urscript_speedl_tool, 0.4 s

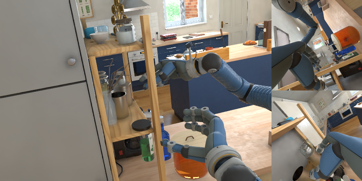R 1 349 1078, -92 38 -13, -14 0 99, 60, tips 26 16 198, 26 133 200, 11 70 119, -18 65 107. L 96 437 725, -69 7 72, -72 9 -69, 105, tips 27 -9 198, 37 -140 199, 7 -140 199, -22 -141 194. Camera 480, -4 34 94, 99 13 0

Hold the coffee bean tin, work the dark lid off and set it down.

speedl(in_tool([-0.001, 0.002, 0.001, 0.00, 0.00, 0.00]), a=5) # right
rq_move(156) # right
set_thumb([0.000, 0.000, 0.000]) # right
set_index([0.000, 0.000, 0.000]) # right
set_middle([0.000, 0.000, 0.000]) # right
set_ring([0.000, 0.000, 0.000]) # right
speedl(in_tool([0.000, 0.001, 0.001, 0.00, 0.00, 0.00]), a=5) # left
rq_move(80) # left
set_thumb([0.000, 0.000, 0.000]) # left
set_index([0.000, 0.000, 0.000]) # left
set_middle([0.000, 0.000, 0.000]) # left
set_ring([0.000, 0.000, 0.000]) # left
